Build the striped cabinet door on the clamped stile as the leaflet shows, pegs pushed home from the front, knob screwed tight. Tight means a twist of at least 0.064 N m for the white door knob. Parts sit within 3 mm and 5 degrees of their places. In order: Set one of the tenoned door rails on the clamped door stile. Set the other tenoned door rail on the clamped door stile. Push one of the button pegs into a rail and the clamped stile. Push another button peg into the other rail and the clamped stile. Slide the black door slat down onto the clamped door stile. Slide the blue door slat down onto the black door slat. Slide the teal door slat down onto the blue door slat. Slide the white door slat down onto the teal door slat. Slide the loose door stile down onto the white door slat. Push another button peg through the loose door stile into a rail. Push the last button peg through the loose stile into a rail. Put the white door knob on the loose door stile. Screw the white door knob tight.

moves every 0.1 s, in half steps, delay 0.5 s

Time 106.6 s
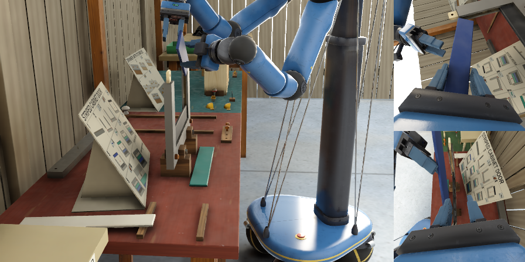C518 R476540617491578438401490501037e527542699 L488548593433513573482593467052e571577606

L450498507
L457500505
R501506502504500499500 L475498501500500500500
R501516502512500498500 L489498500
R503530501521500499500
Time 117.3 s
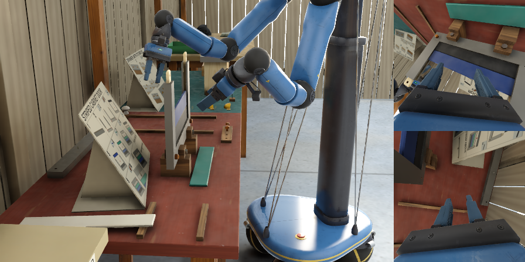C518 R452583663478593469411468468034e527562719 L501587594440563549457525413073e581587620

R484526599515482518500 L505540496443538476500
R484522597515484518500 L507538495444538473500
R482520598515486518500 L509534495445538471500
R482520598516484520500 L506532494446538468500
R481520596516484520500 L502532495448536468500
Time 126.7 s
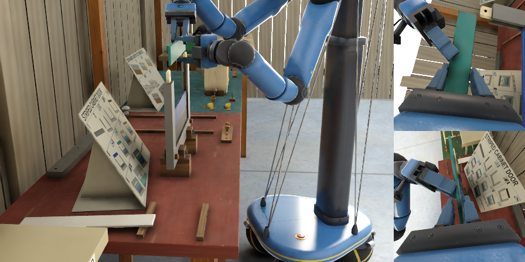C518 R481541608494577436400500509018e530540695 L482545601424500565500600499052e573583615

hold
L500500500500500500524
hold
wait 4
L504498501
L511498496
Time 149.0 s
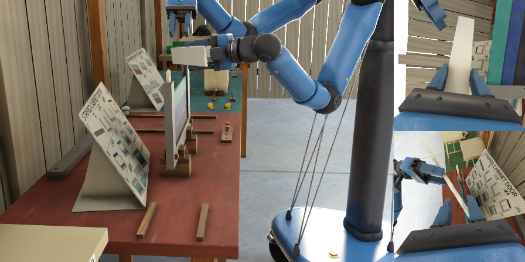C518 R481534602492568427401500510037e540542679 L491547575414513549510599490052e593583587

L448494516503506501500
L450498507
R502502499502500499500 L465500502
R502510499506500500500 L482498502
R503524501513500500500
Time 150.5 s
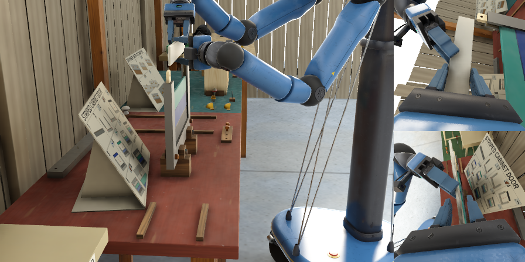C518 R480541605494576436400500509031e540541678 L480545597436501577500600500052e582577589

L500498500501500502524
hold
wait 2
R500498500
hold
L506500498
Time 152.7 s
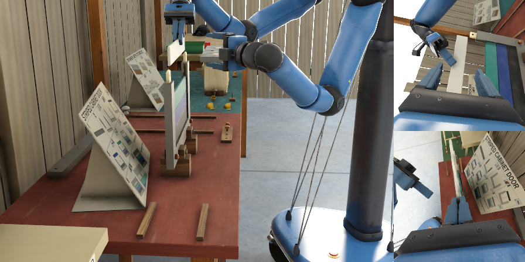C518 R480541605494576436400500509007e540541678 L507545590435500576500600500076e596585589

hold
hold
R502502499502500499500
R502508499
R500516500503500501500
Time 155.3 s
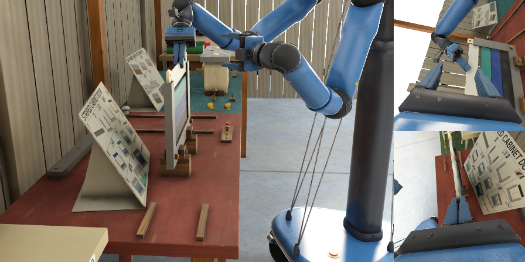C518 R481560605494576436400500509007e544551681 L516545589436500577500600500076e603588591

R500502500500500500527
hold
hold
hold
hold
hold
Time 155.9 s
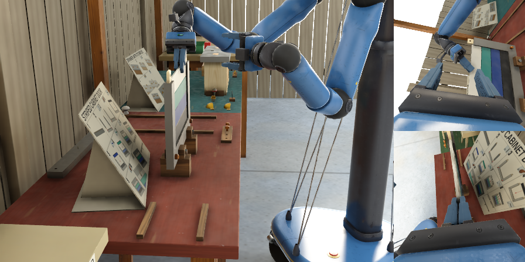C518 R481563605494576436400500509007e545553681 L516545589436500577500600500076e603588591

R503498501
hold
hold
R500500500
hold
hold
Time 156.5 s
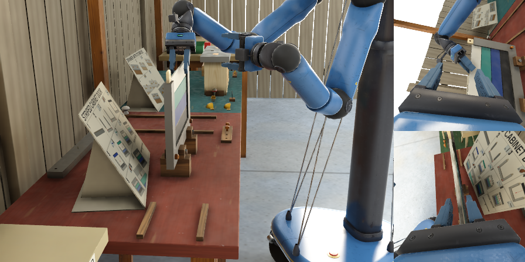C518 R481564605494576436400500509034e545553681 L516545589436500577500600500076e603588591

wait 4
R501498502
hold
hold
hold
R501492502
R501482504
R501464510
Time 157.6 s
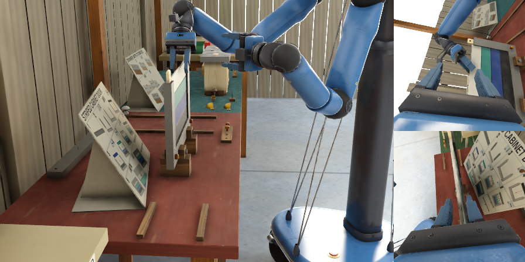C518 R481563605494576436400500509034e545553681 L516545589436500577500600500076e603588591

R499452515 L501500497499500498500
R492454524500502500500 L503502490495496498500
R485466535 L504506482491492499500
R475480549501504497500 L506512470484486497500
R465494562501506496536 L510518458479482495500
R454504578499510496500 L515522441472476493500
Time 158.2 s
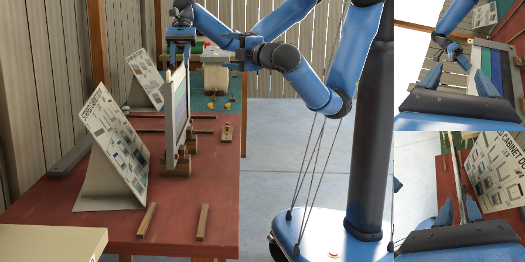C518 R481558606494576436400500509034e544552681 L516545589436500577500600500076e603588591

R446508594499512498500 L517524430467470491500
R444508605499512496500 L520526420462466488500
R446508611499512496500 L523528415459466487500
R451512617499512496500 L525528415459466487500
R458514619499510496500 L527528414459466487500
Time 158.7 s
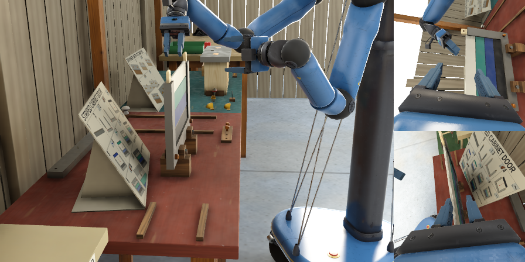C518 R474552619493576436401502513034e540549686 L518548580427512567504599486076e604588589

R463518622499510498500 L528526411459466485500
R467518622499510498500 L530524411460466483500
R469518622499510498500 L533524409460466483500
R469516622499512498500 L536524411459466481500
R467516622500514500500 L537522413458466479500
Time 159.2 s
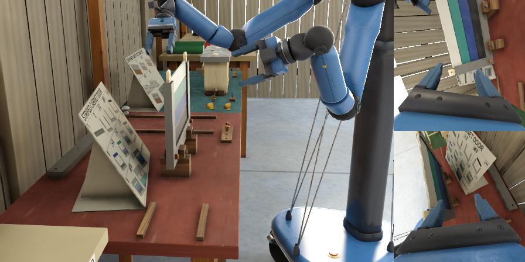C518 R460555650488576436403505525070e535551702 L524556558414540532523586455076e608588586

R468514624498514501500 L539522412458466479500
R472516623499514503500 L541520413460466476500
R474516622499514503500 L542518415462466476500
R477516614499514503500 L539514420464468477500
R479512603501514502500 L538512429467472478500
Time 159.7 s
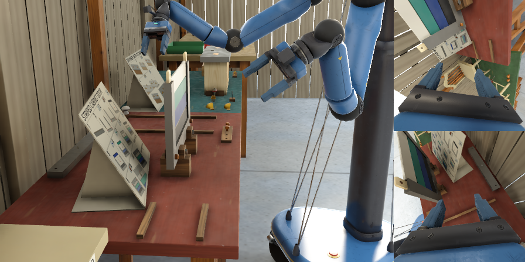C518 R452560684483575437406507534070e533553720 L533563532419557485553559438076e610588586

R484510585501512504500 L532510442474476480500
R487508564501510504500 L523508458480482486500
R492506543501508502500 L516506473486488490500
R496502525 L509504484492494494500
R498500511 L504500492495496498500
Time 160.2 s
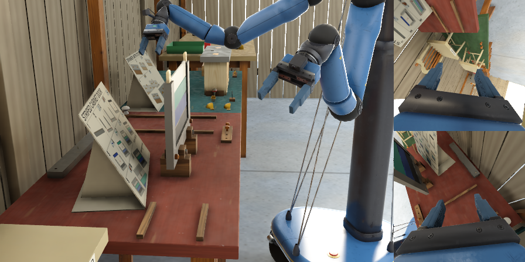C518 R445564717473574438412506546070e533551737 L544567509443558442580523444076e610590589

L501500497
L498500501500500500500
hold
hold
B502501501
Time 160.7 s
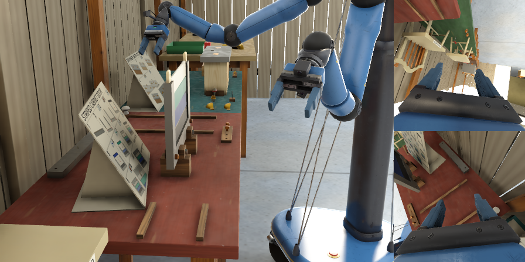C518 R442566730468574440415505552070e534550745 L549569500457554428588506452076e610590590

B506502504
B511504507
B515507509
B519509511
B523510514
B527511516
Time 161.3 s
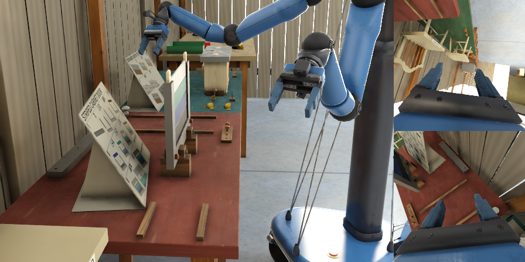C518 R442566730468574440415505552070e534549745 L549569500457553427588506453076e610590590

L500500500 B529512517
B531513519
B532514520
B533514520
B534515521
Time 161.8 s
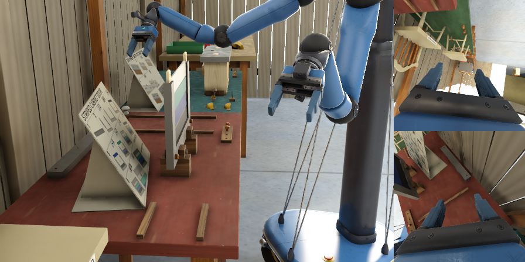C518 R430566715470574439413505548070e523549735 L547569489460554425590506457076e605590584

B534515521
B533514520
B532514519
B531513518
B528512517
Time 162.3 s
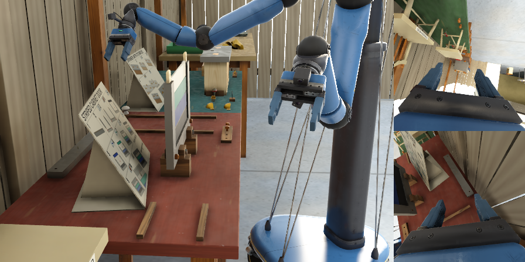C518 R412566688475574437409505542070e503549716 L545569472466554423593506463076e596590571

B525510516
B521509513
B518508510
B514506508
B510504506
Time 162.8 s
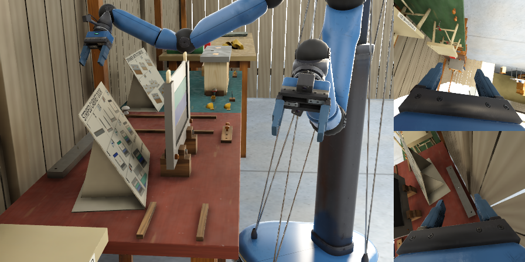C518 R396566660480574436406505535070e484549694 L544569454472554420595506470076e588590556

B505502503
hold
hold
hold
R500506500e500506500 L500506500e500506500
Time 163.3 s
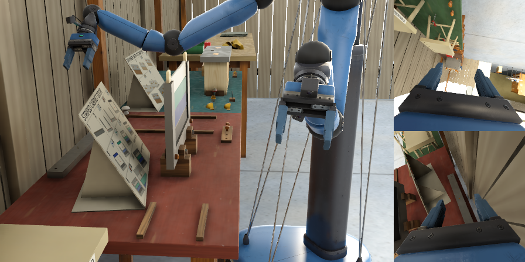C518 R387566643483574435405505531070e474549680 L545569444475554419597506475076e584590547

R499518498e500518500 L499518498e500518500
R499530498e500530500 L499530498e500530500
R500538500e500538500 L500538500e501538502
R501548502e502544499 L501548502e502542506
R501550502e502544499 L501550502e502544506
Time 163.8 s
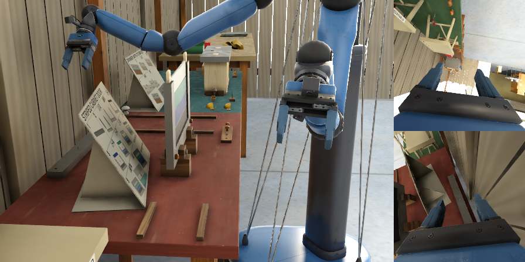C518 R387566643483574435405505531070e472549678 L545569444475553419597506475076e583590546

R500544500e500542500 L500544500e501542502
R500538500e500540500 L500540500e500540500
R500538500e500540500 L500538500e500540500
R502538499e500540500 L500540500e500540500
R502536499e500540500 L500536500e499540498
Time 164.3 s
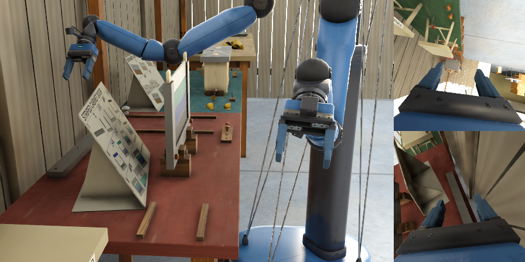C518 R387577643483574435405505530070e473558678 L545580444476554419597506475076e583598547

R500538500e500540500 L502538499e499540498
R500542500e500540500 L502542499e500542500
R500542500e500542500 L500542500e500542500
R500540500e500542500 L500540500e500542500
R500538500e500540500 L500538500e499540498
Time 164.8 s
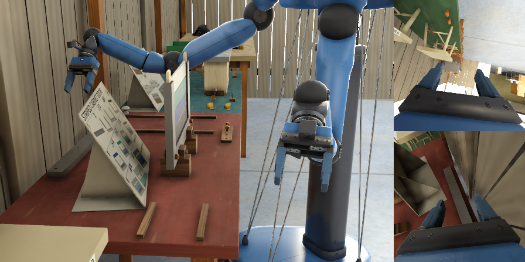C518 R387588642483574435405505531070e473569678 L545591444476554419597506475076e584610547

R500538500e500540500 L501538502e500540500
R501538502e500540500 L501538502e500540500
R501534502e498538501 L500534500e499538496
R500524500e498534501 L500524500e497534492
R500512500e497520499 L500512500e498520494
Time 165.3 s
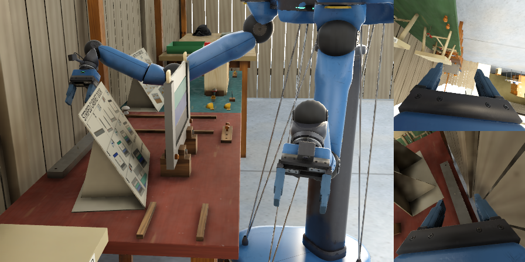C518 R387600642483574435405505531070e473581678 L545603444476554419597506475076e584621547

hold
hold
hold
hold
R501502497
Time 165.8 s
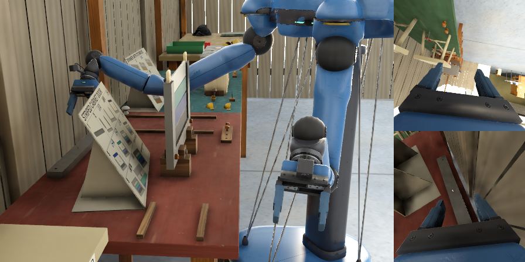C518 R387608642483574435405505531070e472591678 L545611444476554419597506475076e583632547

R502500493500496500500
R503496486499492503500
R507494472497486503500
R510494458495480504500
R513494453496478506500
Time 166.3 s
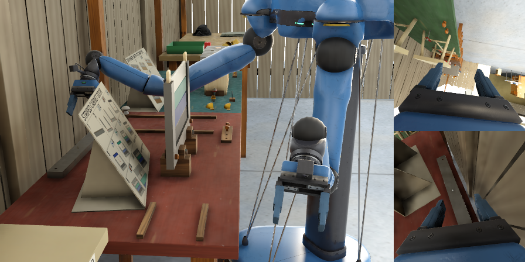C518 R387608643483574435405505531070e472592678 L545611444476554419597506475076e583633546

R512494457496480506500
R508494469497486503500
R506496481501492502500
R503500490
hold
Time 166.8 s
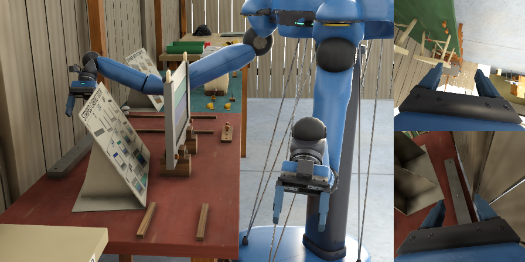C518 R388608635489572431402503518070e471590676 L545611444476554419597506475076e583633546

hold
hold
hold
hold
hold
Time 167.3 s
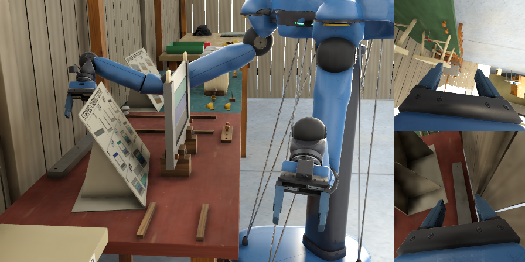C518 R390607629494571430400500509070e470588673 L545611444476554419597506475076e583633546

hold
R499508498
R499520496
R499540496
R500558494
R501570491
R501574491
R500564494
R501550496
R501538496
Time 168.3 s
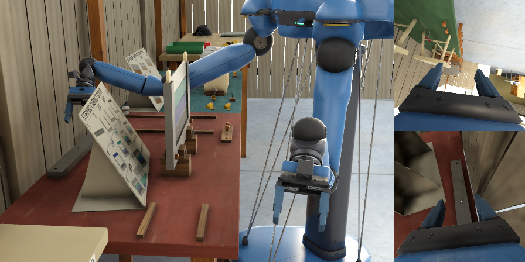C518 R390613628494571430400500509070e471589672 L545611444476554419597506475076e583633546

R501534496
R499526498
R499518498
R500510500
hold
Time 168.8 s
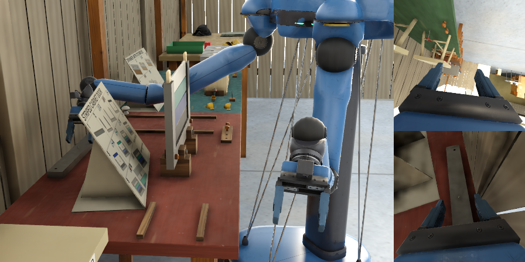C518 R390630626494571430400500509070e473593671 L545611444476554419597506475076e583633546

hold
R500498500500500500460
R500498500500500500460
R500498500500500500460
hold
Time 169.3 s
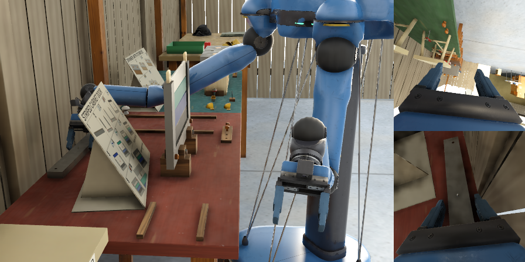C518 R390636625494571430400500509070e473593671 L545611444476554419597506475076e583633546

R500500500500500500460
R500500500500500500460
R500498500500500500490
R501492502500500500490
R501480502500500500490
R499460504
R502444506
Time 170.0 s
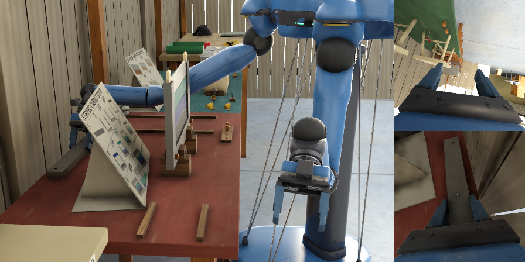C518 R390636625494571430400500509050e473593671 L545611444476554419597506475076e583633546

R501436508
R501440508
R502456506
R501474502
R500486500
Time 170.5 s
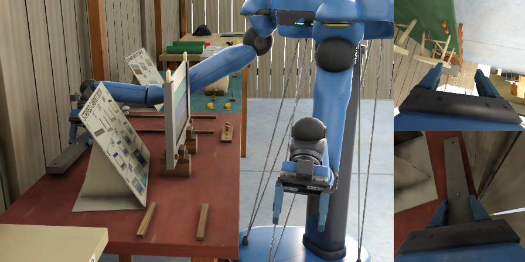C518 R389630626494571430400500509050e473593671 L545611444476554419597506475076e583633546

hold
hold
hold
R502496499 L502498499
R502490499e501494502 L502492499e500492500
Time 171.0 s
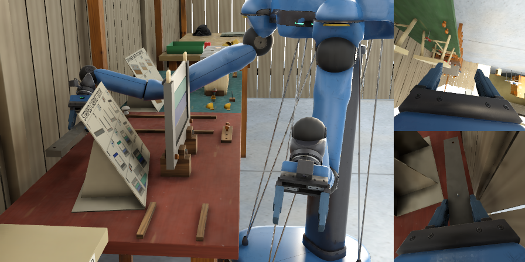C518 R390619628494571430400500509050e472591672 L545611444476554419597506475076e583633546

R500482500e501484502 L500482500e501482502
R501474502e501474502 L501474502e501474502
R501466502e501468502 L501468502e501466502
R501458502e500462500 L502460499e500460500
R500450500e500458500 L502452499e499456496
R502446499e498458501 L500448500e498456494
R502448499e500458500 L500450500e498458494
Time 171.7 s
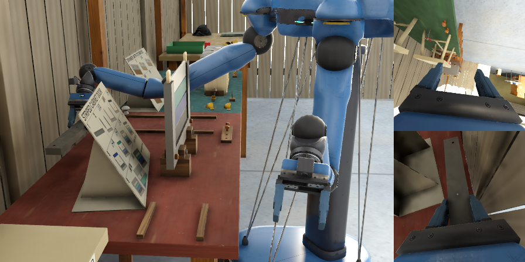C518 R390616627494571430400500509050e472589672 L545609444476554419597506475076e583631546

R500458500e500460500 L501460502e500460500
R500462500e500462500 L503464501e501462502
R500458500e500462500 L502460499e500460500
R500458500e501462502 L500460500e500460500
R501458502e501462502 L500460500e500460500
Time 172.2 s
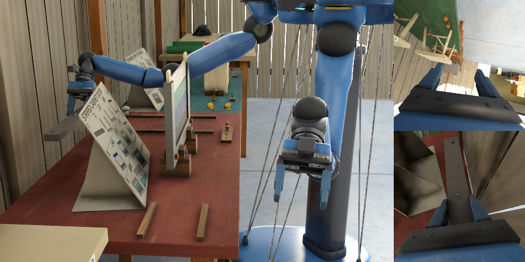C518 R390605628494571430400500509050e472579672 L545598444476554419597506475076e583620545

R501460502e501462502 L500460500e500460500
R500460500e500462500 L502462499e501460502
R502462499e500462500 L503462501e501462502
R502458499e500462500 L501460502e500460500
R500458500e500462500 L500460500e500460500
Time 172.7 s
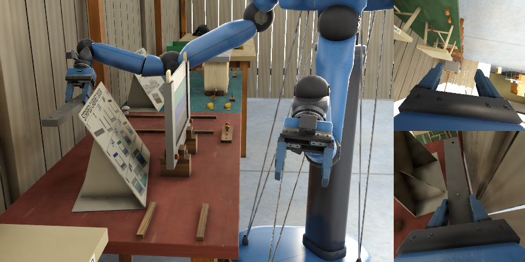C518 R390593627494571430400500509050e472567672 L545586444476554419597506475076e583609545

R500458500e500462500 L500460500e500460500
R501460502e501462502 L502462499e501462502
R501458502e501462502 L502460499e500460500
R503460501e500462500 L501460502e500460500
R502458499e500462500 L501458502e500460500
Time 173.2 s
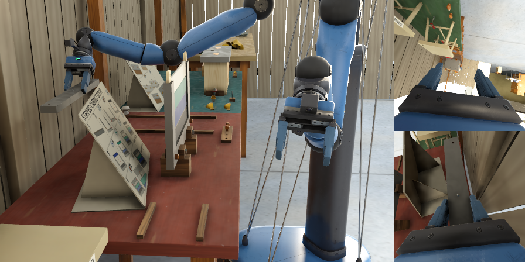C518 R390583627494571430400500509050e472557672 L545576444476554419597506475076e583598545

R500460500e500462500 L500462500e501462502
R500460500e500462500 L502462499e501462502
R500460500e500462500 L502462499e501462502
R500458500e500462500 L500460500e500460500
R503458501e500462500 L500460500e500460500
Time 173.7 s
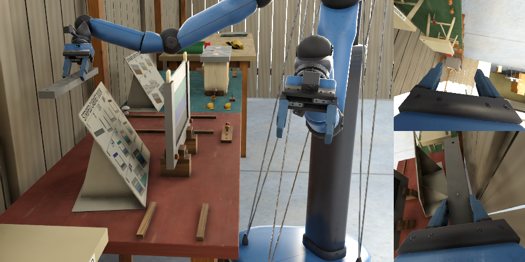C518 R390572628494571430400500509050e472546672 L545565444476554419597506475076e583587545

R503458501e501462502 L503460501e501460502
R500460500498500501500e500460500 L503460501e501460502
R500460500e500460500 L500460500e501460502
R501464502e502462499 L500466500e501462504
R503472501e502466499 L500474500e503466508
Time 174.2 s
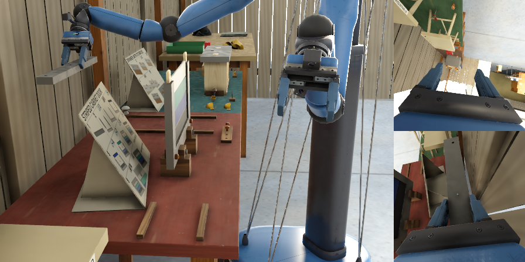C518 R390561627494571430400500509050e472535672 L545554444476554419597506475076e583577545

R502482499e502478499 L502482499e502478506
R500490500
hold
hold
L500496500
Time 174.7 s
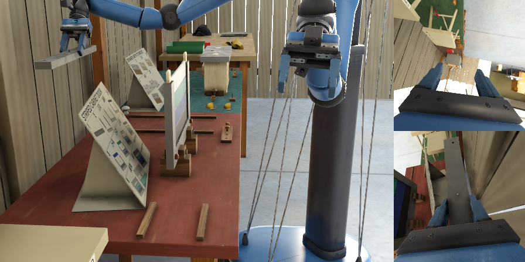C518 R390551628494571429400500509050e472524672 L545544444476554419597506475076e583566546

hold
hold
B500502499
B499507496
B498514491
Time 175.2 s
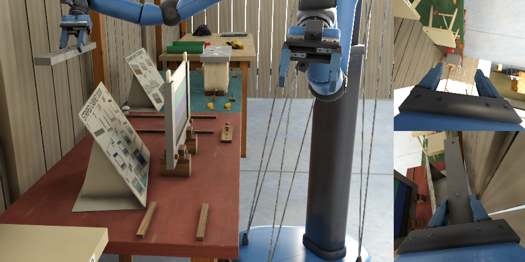C518 R390549628494571429400500509050e472521672 L545542444476554419597506475076e583563546

B498521487
L505502496 B497527484
B496532480
B495537477
B495542474
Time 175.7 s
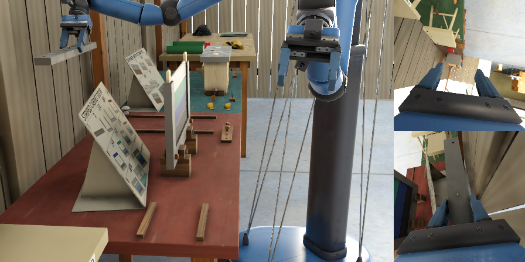C518 R390549628493570429400500510050e473521672 L544541443475553419596506474076e583563545

R502498499 B495547471
B494550468
B494553466
B494556465
B494558464
